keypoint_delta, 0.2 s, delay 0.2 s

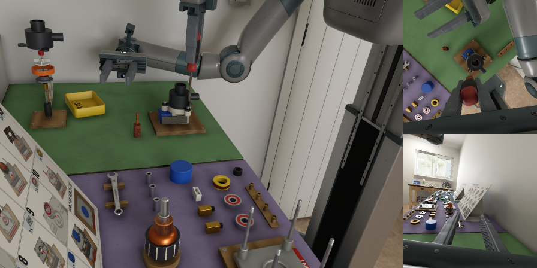R -186 330 851, 5 0 -100, -100 0 -5, 50. L 4 266 896, 0 100 0, 29 0 96, 29. Base. Camera 484, 5 48 88, 100 -10 0

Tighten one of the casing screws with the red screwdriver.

R500500500 L502507501475501470524501529 B500500500
